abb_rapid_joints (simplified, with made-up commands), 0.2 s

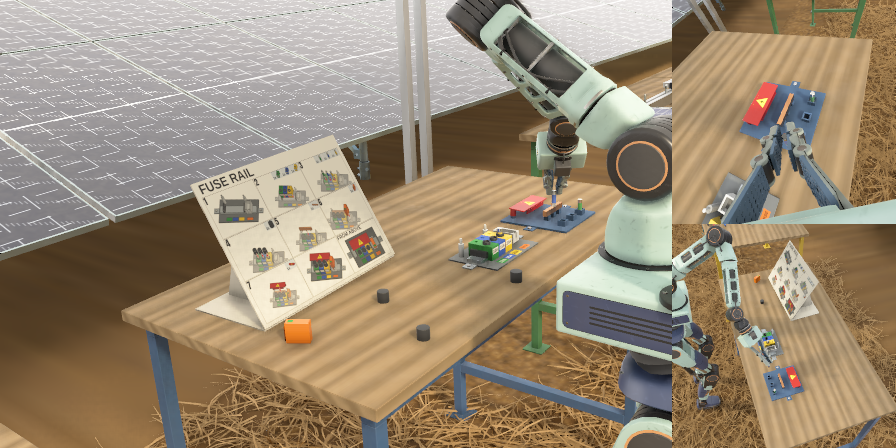R joints 0 53 -59 120 -49 -31 -96, 421 -464 960, 38 -57 -72, -83 -55 0, 9. Torso joints 407. Base. Camera -370 1098 1491, 65 -69 -32, -74 -66 -8
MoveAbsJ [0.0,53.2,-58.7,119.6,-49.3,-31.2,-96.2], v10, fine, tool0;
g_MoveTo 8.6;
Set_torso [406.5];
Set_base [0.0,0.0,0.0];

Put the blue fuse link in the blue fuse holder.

MoveAbsJ [-7.7,50.8,-62.1,125.3,-48.8,-33.2,-98.5], v300, fine, tool0;
g_MoveTo 0.0;
